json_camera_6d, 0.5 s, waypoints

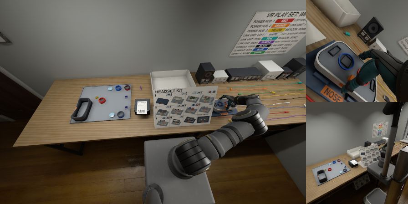R 564 15 841, -4 58 82, -10 -81 57, 81, tips 13 -13 102, 18 92 103, 4 91 105. Base. Head -5 55. Camera 1540, 0 -57 -82
{"arm": {"position": [0.564, 0.015, 0.841], "rotation": [-0.995, 0.057, -0.087, -0.096, -0.814, 0.572], "gripper": 0.081, "thumb": [0.013, -0.013, 0.102], "index": [0.018, 0.092, 0.103], "middle": [0.004, 0.091, 0.105]}, "base": [0.000, 0.000, 0.000], "head": [-0.089, 0.960]}

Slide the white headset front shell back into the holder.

{"arm": {"position": [0.564, 0.019, 0.848], "rotation": [-0.994, 0.054, -0.090, -0.096, -0.813, 0.574], "gripper": 0.077, "thumb": [0.011, 0.004, 0.105], "index": [0.017, 0.076, 0.108], "middle": [0.003, 0.080, 0.106]}, "base": [-0.001, 0.000, 0.000], "head": [-0.089, 0.960]}
